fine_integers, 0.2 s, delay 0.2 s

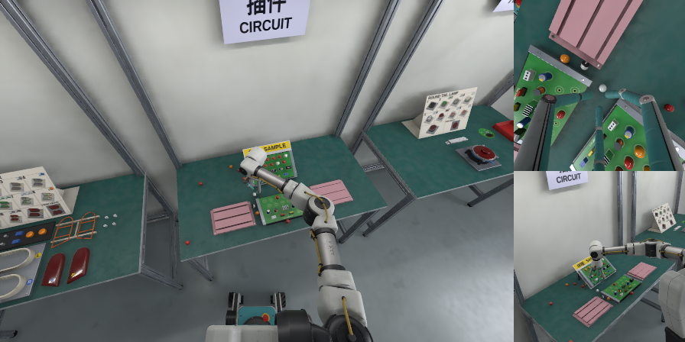R 695 4 844, 0 1 -100, 96 29 1, 28, tips 0 -20 200, 18 10 199, -18 10 199. Base. Camera 78 -3 1882, 58 0 -81, 0 -100 0
69493,418,84364,-18699,-25232,-129,2793,0,-2027,19956,1770,1003,19931,-1780,1014,19925,0,0,0

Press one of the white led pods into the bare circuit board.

69766,1602,81846,-19127,-24953,-46,2779,0,-1974,19926,1721,1015,19935,-1740,1014,19921,2,-6,3
